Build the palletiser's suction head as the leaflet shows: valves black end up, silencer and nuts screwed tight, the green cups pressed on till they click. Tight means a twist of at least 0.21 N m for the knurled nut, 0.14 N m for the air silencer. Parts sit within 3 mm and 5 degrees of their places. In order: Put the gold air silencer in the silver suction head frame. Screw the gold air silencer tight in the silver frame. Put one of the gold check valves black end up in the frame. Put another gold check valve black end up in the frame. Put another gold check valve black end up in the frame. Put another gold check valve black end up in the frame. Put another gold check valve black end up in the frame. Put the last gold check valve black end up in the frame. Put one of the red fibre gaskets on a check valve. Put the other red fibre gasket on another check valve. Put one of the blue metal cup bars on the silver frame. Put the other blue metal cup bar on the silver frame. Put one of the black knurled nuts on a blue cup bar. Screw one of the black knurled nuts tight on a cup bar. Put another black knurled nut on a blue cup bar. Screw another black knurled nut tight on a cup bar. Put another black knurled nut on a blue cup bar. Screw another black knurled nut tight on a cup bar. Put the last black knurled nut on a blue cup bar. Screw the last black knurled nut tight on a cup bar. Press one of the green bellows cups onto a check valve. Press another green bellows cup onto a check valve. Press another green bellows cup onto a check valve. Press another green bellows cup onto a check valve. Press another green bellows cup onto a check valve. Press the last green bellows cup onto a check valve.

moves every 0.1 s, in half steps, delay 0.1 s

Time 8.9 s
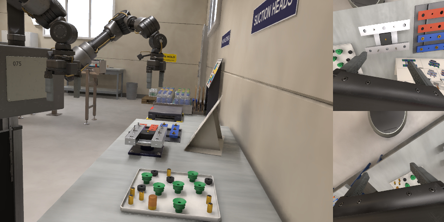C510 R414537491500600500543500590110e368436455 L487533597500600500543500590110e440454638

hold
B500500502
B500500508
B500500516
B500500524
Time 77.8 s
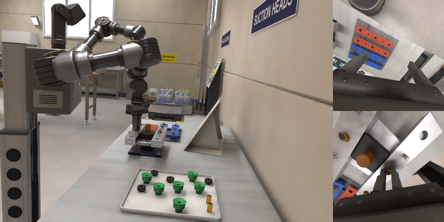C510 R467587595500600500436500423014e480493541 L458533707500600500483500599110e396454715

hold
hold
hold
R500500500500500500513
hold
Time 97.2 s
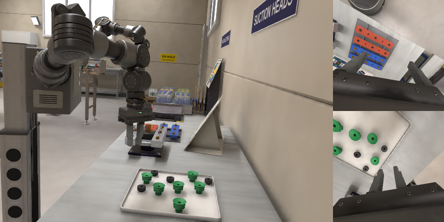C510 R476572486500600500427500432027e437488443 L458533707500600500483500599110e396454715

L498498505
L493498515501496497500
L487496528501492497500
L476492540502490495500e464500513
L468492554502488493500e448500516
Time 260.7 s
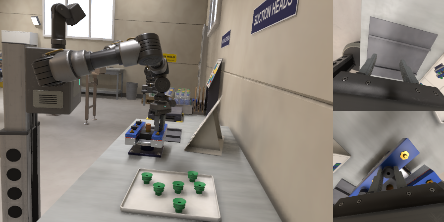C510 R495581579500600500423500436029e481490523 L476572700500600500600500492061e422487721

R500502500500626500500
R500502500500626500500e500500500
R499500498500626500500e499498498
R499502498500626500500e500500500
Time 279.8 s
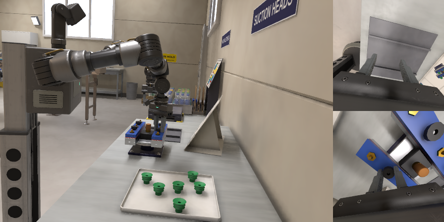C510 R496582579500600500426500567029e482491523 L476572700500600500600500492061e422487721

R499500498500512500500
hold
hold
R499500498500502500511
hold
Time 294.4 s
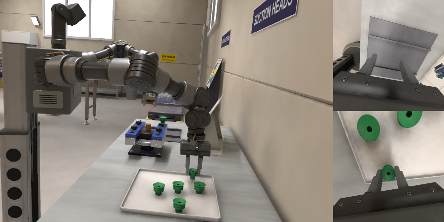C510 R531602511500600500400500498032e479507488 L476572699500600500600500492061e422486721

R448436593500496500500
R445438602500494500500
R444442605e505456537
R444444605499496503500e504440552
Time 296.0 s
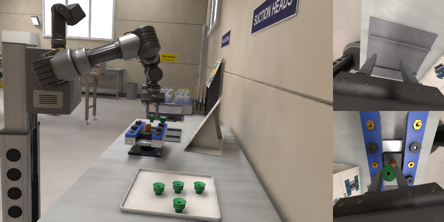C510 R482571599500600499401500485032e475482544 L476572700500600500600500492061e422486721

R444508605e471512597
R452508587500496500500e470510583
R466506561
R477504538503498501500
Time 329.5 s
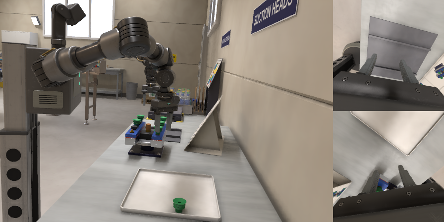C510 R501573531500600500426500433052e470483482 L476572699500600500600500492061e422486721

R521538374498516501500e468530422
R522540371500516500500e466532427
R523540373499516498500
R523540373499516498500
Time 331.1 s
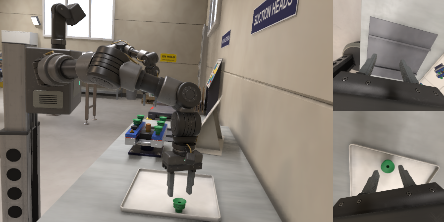C510 R516598452499600500408500461052e459507455 L476572699500600500600500492061e422486721

hold
R503510501
R504524501
R502536499e504528501
R502542499
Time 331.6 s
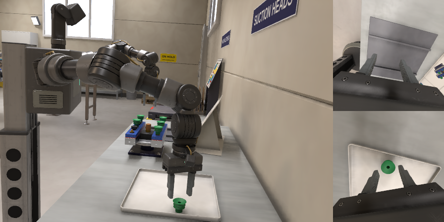C510 R517601452500600500408500461052e460510456 L476572700500600500600500492061e422486721

R499536498
R500524500499500498479
hold
R498502501500500500500
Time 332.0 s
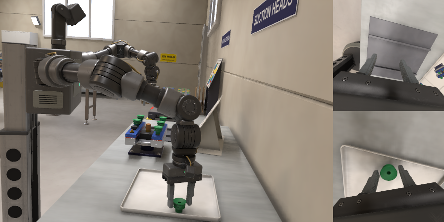C510 R517607452500600500408500461051e460513456 L476572699500600500600500492061e422486721

hold
hold
hold
R501496502
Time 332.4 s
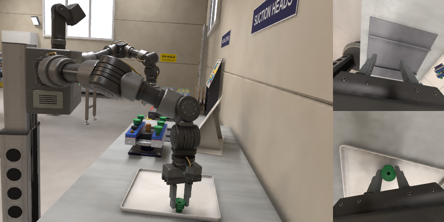C510 R517607452500600500408500461033e460513456 L476572699500600500600500492061e422486721

R498482505
R495468515
R480462545500498500500
R466462578500496500500
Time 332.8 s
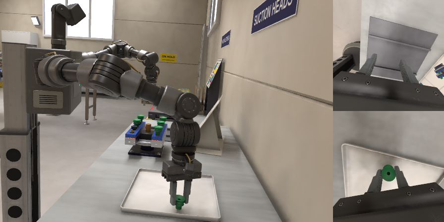C510 R516603454500600500408500461032e458510454 L476572699500600500600500492061e422486721

R456464603500496500500
R452466610500496500500
R450468616500496500500e495482498
R450470616501496502500e508474512
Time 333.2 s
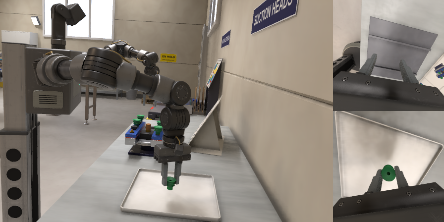C510 R507596475501600499409500458032e454506451 L476572699500600500600500492061e422486721

R450470616501494502500e519464525
R450470616e523464528
R448468616503496501500e528470537
R449468618503496501500e535462549
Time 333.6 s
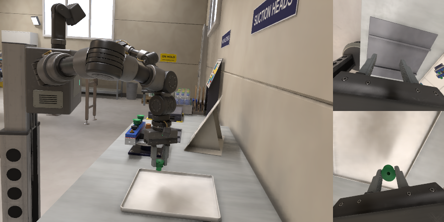C510 R496590498501600499410500456032e459500457 L476572700500600500600500492061e422486721

R450470616501494502500e541454562
R450470616e544456569
R449470618501496502500e545462578
R450470616503496501500e542466587
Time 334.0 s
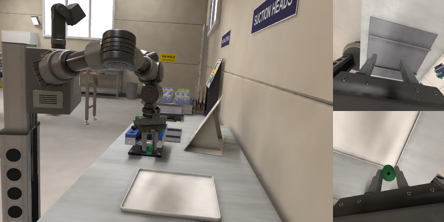C510 R485583521501600499412500453032e467491471 L476572699500600500600500492061e422486721

R450470616501494502500
R450468616
R450470616501496502500
R449472614503496501500
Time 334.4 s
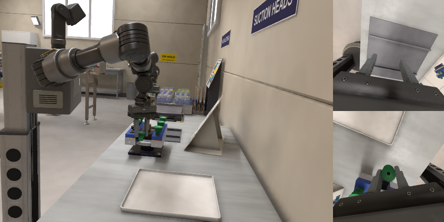C510 R475577545501600499413500450032e475484492 L476572699500600500600500492061e422486721

R453478602503496501500e515472603
R461486586501496502500
R475494560
R484498538
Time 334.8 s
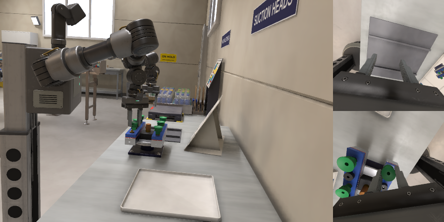C510 R466573565500600499415500448032e477480511 L476572700500600500600500492061e422486721

R493500515
R498500505
hold
hold
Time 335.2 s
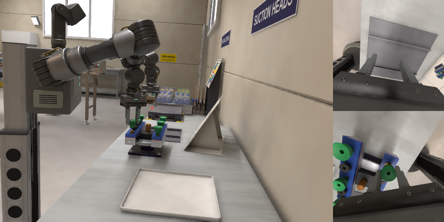C510 R465573568500600500415500448036e477480513 L476572699500600500600500492061e422486721

R500500500500498500493
hold
hold
R501506497
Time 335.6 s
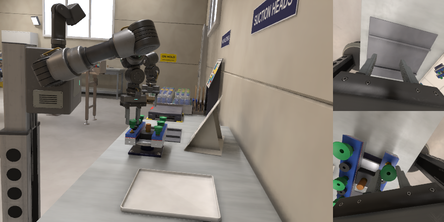C510 R465573568500600500415500447037e478480513 L476572700500600500600500492061e422486721

R501514497
R501516497
R500514500
hold
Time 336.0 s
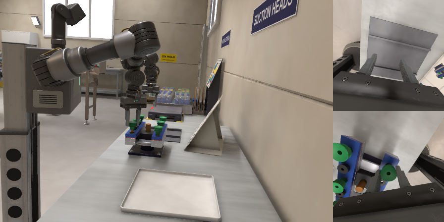C510 R465576567500600500415499447038e478482513 L476572700500600500600500492061e422486721

hold
hold
R499500498
hold
R500504500
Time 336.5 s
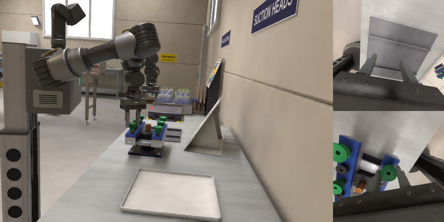C510 R465576568500600500415500447038e479482513 L476572700500600500600500492061e422486721

R500514500
R500520500
R500522500
R500524500
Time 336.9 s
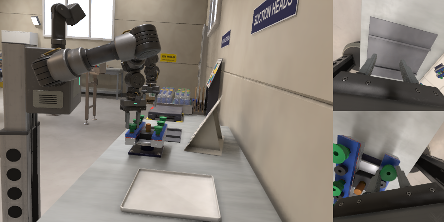C510 R465578568500600500415500447038e479484514 L476572699500600500600500492061e422486721

hold
R500520500
R500510500
R500502500
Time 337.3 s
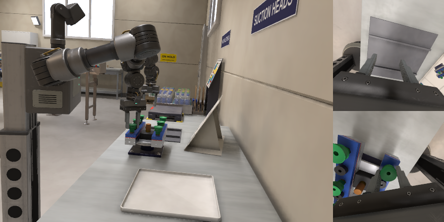C510 R465578568500600500415500447038e479484514 L476572699500600500600500492061e422486721

R500496500
R500494500
hold
R500492500
hold
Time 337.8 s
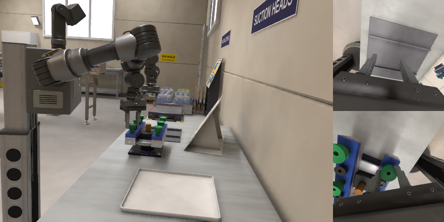C510 R465578568500600500415500447038e479484514 L476572700500600500600500492061e422486721

hold
R500492500500500500514
hold
hold
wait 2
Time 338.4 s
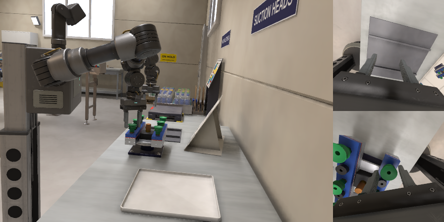C510 R465577568500600500415500447052e479483513 L476572700500600500600500492061e422486721

hold
R501494497
R501478496
R509458478
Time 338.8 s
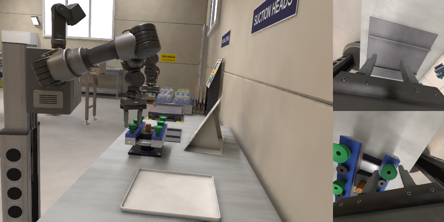C510 R465575567500600500415500447052e478482513 L476572700500600500600500492061e422486721

R524442449e471456432
R538434423e460456406
R543434412e450452401
R542438415500500500528e444452414
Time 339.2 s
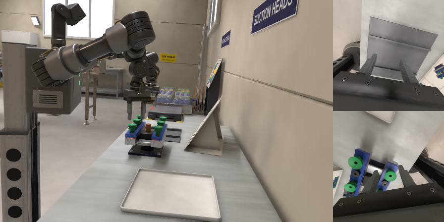C510 R472562554500600500415500447052e471473496 L476572699500600500600500492061e422486721

R536446428e450460431
R527458446
R519474464
R512486479
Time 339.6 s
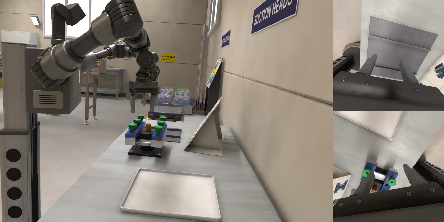C510 R478553542500600500415500447080e463467484 L476572700500600500600500492061e422486721

hold
hold
hold
hold
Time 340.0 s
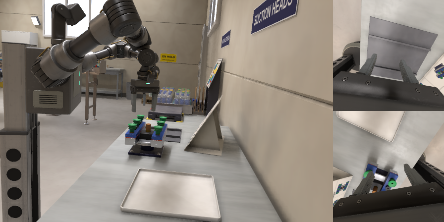C510 R479552541500600500415500447080e462467483 L476572700500600500600500492061e422486721

hold
hold
hold
hold
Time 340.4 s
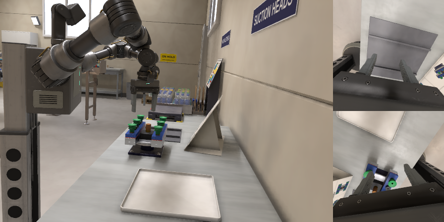C510 R479553541500600500415500447080e462467483 L476572699500600500600500492061e422486721

hold
hold
hold
hold
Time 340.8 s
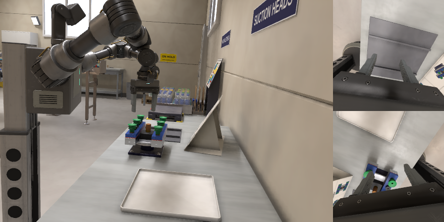C510 R479553541500600500415500447080e462467483 L476572700500600500600500492061e422486721

done
